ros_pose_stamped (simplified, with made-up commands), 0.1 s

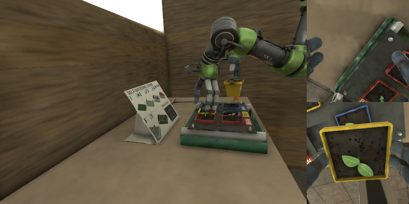R 448 -29 232, 0 -1 -100, -22 -98 1, 80, tips 0 -48 145, 12 49 146, -12 49 147. L 561 349 202, 15 9 -99, 52 -86 0, 97, tips 0 58 146, 12 -57 146, -12 -57 147. Base. Camera 484 957 356, 40 -89 -22, -92 -39 -9
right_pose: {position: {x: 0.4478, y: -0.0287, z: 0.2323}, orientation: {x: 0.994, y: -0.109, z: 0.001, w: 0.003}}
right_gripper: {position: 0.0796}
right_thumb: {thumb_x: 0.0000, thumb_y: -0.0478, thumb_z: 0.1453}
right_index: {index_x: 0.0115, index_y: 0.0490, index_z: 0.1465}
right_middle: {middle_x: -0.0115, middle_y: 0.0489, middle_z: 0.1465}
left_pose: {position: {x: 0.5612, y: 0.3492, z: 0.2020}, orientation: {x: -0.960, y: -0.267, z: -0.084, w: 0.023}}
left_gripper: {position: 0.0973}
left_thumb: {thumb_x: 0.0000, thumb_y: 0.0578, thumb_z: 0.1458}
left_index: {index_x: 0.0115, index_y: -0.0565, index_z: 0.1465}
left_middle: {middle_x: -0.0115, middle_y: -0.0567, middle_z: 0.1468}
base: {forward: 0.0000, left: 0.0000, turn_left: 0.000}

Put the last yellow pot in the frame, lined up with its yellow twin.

right_pose: {position: {x: 0.4552, y: 0.0409, z: 0.2193}, orientation: {x: 0.999, y: -0.045, z: 0.002, w: -0.001}}
right_gripper: {position: 0.0650}
right_thumb: {thumb_x: 0.0000, thumb_y: -0.0353, thumb_z: 0.1447}
right_index: {index_x: 0.0115, index_y: 0.0383, index_z: 0.1464}
right_middle: {middle_x: -0.0115, middle_y: 0.0382, middle_z: 0.1464}
left_pose: {position: {x: 0.5610, y: 0.3494, z: 0.2019}, orientation: {x: -0.960, y: -0.267, z: -0.083, w: 0.022}}
left_thumb: {thumb_x: 0.0000, thumb_y: 0.0575, thumb_z: 0.1458}
left_index: {index_x: 0.0115, index_y: -0.0568, index_z: 0.1473}
left_middle: {middle_x: -0.0115, middle_y: -0.0573, middle_z: 0.1467}
base: {forward: 0.0000, left: 0.0001, turn_left: 0.000}
